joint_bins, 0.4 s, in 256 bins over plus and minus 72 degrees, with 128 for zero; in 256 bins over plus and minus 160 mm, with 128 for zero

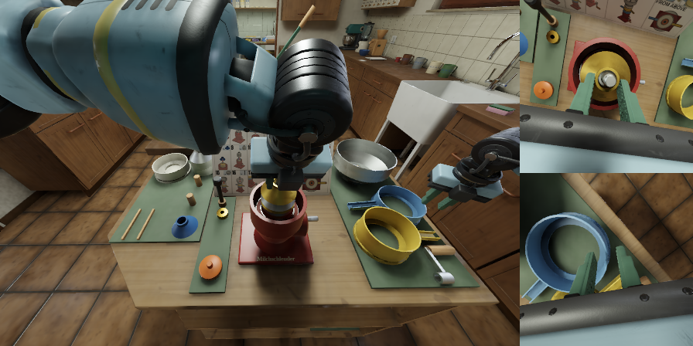R joints 130 73 -105 94 -96 78 52, 523 -503 891, 15 -10 -98, -50 -86 1, 28. L joints 146 7 -95 104 -87 85 97, 455 -42 1039, 39 1 -92, 1 -100 -1, 32. Torso joints 378. Base. Head 0 42. Camera 208 0 1287, 74 0 -67, 0 -100 0

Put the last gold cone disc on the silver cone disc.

128 128 128 128 128 128 128 66 127 128 127 128 127 127 129 61 128 128 128 128 128 128
